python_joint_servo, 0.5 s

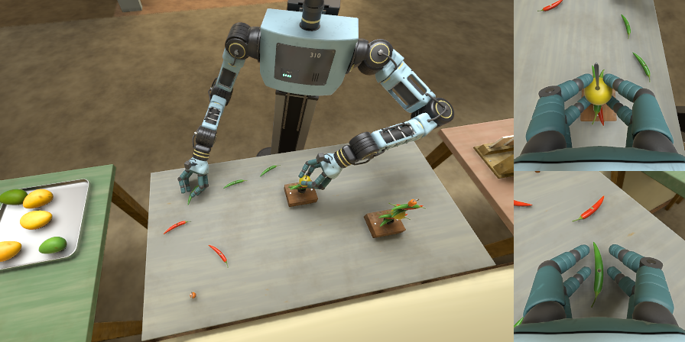R joints -6 22 0 113 5 -56 113, 541 -337 885, 78 -15 -61, -19 -98 0, 25, tips 19 -21 131, 19 21 131, -19 20 131, -19 -21 131. L joints 49 59 -59 121 81 -53 73, 453 85 982, 25 -64 -73, -93 -37 0, 12, tips 19 12 130, 19 -16 130, -19 -19 131, -19 17 131. Torso joints 732. Base. Camera 889 -2 1719, -51 -11 -86, -21 98 0
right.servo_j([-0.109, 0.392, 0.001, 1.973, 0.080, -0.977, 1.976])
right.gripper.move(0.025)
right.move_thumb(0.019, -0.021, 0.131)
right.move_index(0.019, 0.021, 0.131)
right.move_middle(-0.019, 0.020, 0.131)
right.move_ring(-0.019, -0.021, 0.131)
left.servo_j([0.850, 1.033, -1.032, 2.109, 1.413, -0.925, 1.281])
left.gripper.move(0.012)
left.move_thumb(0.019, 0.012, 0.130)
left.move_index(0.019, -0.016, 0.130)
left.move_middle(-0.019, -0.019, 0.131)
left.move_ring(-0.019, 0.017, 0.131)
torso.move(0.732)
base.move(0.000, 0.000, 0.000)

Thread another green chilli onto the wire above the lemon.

right.servo_j([-0.095, 0.391, -0.002, 1.955, 0.083, -0.972, 1.972])
right.gripper.move(0.006)
right.move_thumb(0.019, -0.011, 0.131)
right.move_index(0.019, 0.011, 0.131)
right.move_middle(-0.019, 0.013, 0.131)
right.move_ring(-0.019, -0.012, 0.131)
left.servo_j([0.856, 1.043, -1.024, 2.117, 1.430, -0.938, 1.282])
left.gripper.move(0.029)
left.move_thumb(0.019, 0.026, 0.130)
left.move_index(0.019, -0.029, 0.130)
left.move_middle(-0.019, -0.032, 0.131)
left.move_ring(-0.019, 0.030, 0.131)
